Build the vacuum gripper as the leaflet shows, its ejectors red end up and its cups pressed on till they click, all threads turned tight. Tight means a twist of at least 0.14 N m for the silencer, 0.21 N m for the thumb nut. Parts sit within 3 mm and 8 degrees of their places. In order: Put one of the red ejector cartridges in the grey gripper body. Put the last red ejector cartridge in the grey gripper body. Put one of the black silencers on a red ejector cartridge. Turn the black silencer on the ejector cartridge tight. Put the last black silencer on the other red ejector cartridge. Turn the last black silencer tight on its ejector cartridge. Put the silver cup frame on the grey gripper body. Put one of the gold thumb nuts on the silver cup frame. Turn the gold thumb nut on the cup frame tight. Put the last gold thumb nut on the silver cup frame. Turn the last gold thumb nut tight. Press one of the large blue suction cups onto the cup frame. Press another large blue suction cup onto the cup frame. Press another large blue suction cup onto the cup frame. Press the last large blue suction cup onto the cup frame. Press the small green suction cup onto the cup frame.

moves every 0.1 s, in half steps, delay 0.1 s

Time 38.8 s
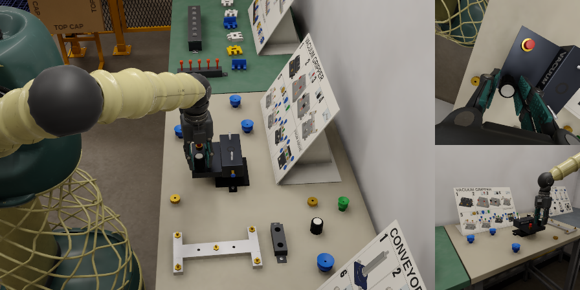C541 R477730505500600500595501530038e433612411

R500500500500394500500e508540473
R500500500500394500500
R500500500500392500500e507538478
R499500501500392500500
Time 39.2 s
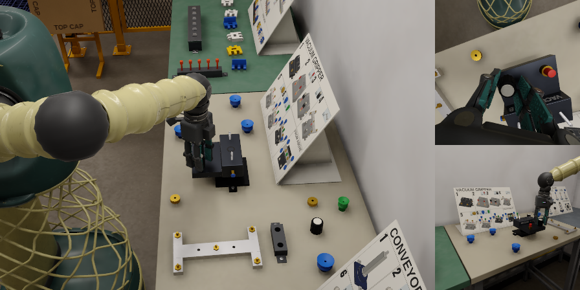C541 R477730505499600500545501589038e435620406

R499502501500392500500e507534480
R501500501500394500500
R500500500500396500500e505532485
R500500500500398500500
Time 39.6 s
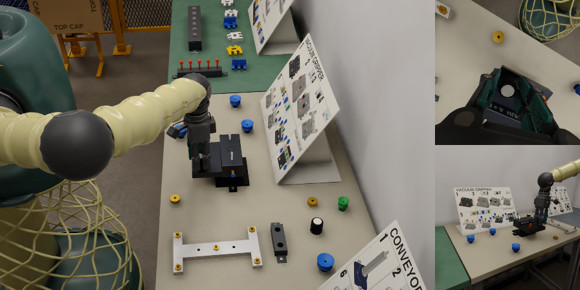C541 R477730505499600500467500595038e436627402

R499500501500398500500e505528487
R500500500500404500462
R500500500500440500500
R500500500500478500500
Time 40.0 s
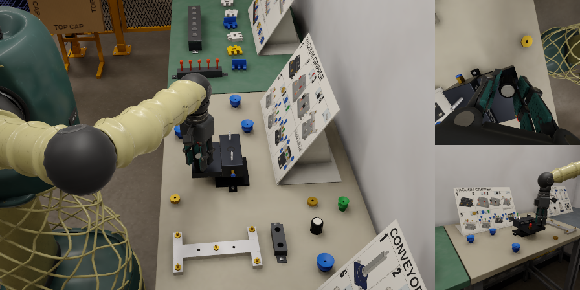C541 R476730505499600500414499550029e437633399

hold
hold
hold
R500500500500544500500e500494503
R500500500500586500500
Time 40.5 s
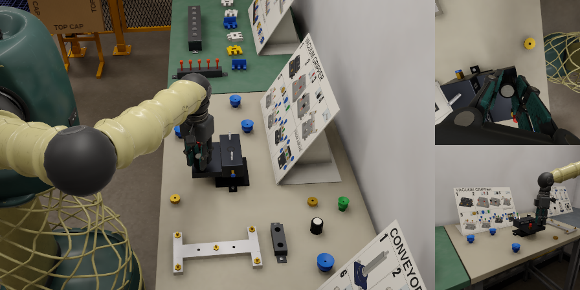C541 R476730505499600500412499547028e437633399

R500500500500602500500e497476514
R500500500500604500500e495480510
R500500500500604500500
R500500500500606500500e495468518
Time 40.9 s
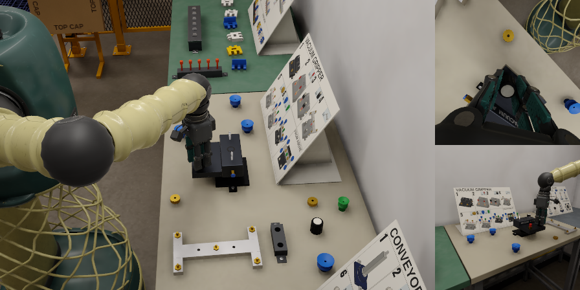C541 R476731505499600500462500593028e436629401

R501500501500608500500e495468518
R501500501500608500500e495470518
R500500500500608500500
R500500500500608500500e492466521
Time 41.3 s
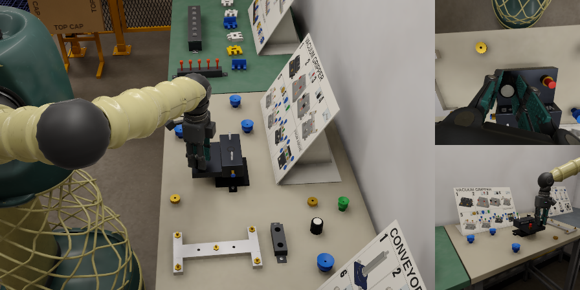C541 R476731505499600500540500592028e435622404

R500500500500608500500
R500500500500608500500e493464525
R501500501500608500500
R501500501500608500500e492458532
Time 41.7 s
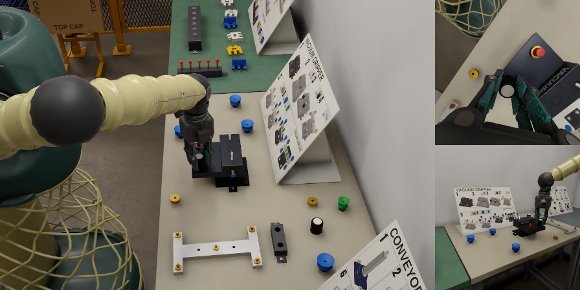C541 R476731505499600500594501535028e433615409

R500500500500608500500
R500500500500610500500e488454538
R500500500499612501500
R501500501500612500500e488450549
